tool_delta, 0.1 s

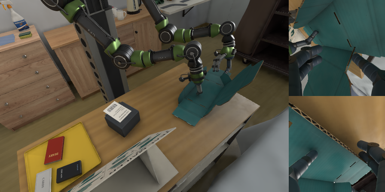R 237 575 609, 17 92 36, -19 -33 92, 77, tips 0 -46 145, 12 46 147, -12 50 146. L 389 541 680, -41 61 -67, 79 61 8, 56, tips 0 38 145, 12 -36 147, -12 -36 147. Base. Camera 1430, -6 72 69, 100 8 0

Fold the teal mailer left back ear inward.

R502499507498500501501t500496500i500499499m500496500 L493460526497497499499t500499500i500500501m500500501 B500500500
